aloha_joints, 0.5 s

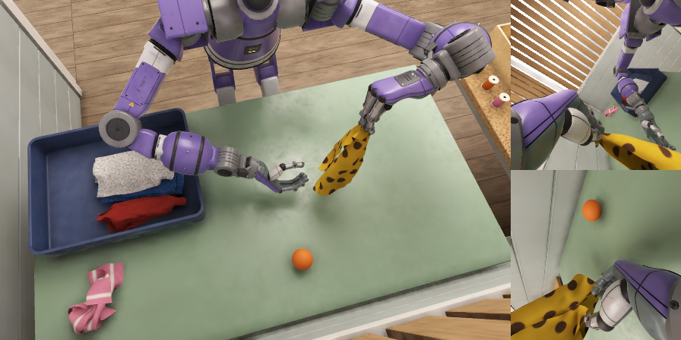R joints 88 49 -93 114 56 -6 143, 454 42 116, -4 99 14, 61 13 -78, 34, tips 15 22 124, 21 71 125, 4 71 125, -13 72 122. L joints 100 54 -32 103 120 -80 -50, 470 147 392, 32 -39 -87, 15 92 -36, 0, tips 14 -44 124, 23 -51 126, 3 -48 126, -12 -47 121. Torso joints 405. Base. Camera 766 -184 1040, -36 10 -93, 25 97 1
[1.745, 0.941, -0.556, 1.791, 2.098, -1.403, -0.871, 0.00, 0.014, -0.044, 0.124, 0.023, -0.051, 0.126, 0.003, -0.048, 0.126, -0.012, -0.047, 0.121, 1.532, 0.863, -1.629, 1.987, 0.985, -0.097, 2.499, 0.36, 0.015, 0.022, 0.124, 0.021, 0.071, 0.125, 0.004, 0.071, 0.125, -0.013, 0.072, 0.122, 0.405, 0.000, 0.000, 0.000]

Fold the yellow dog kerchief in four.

[1.745, 0.941, -0.556, 1.791, 2.098, -1.403, -0.871, 0.00, 0.018, -0.072, 0.111, 0.019, -0.032, 0.117, 0.005, -0.038, 0.121, -0.012, -0.047, 0.121, 1.300, 0.852, -1.356, 2.060, 0.882, -0.320, 2.671, 0.36, 0.015, 0.022, 0.124, 0.021, 0.071, 0.125, 0.004, 0.071, 0.125, -0.013, 0.072, 0.122, 0.405, 0.000, 0.000, 0.000]
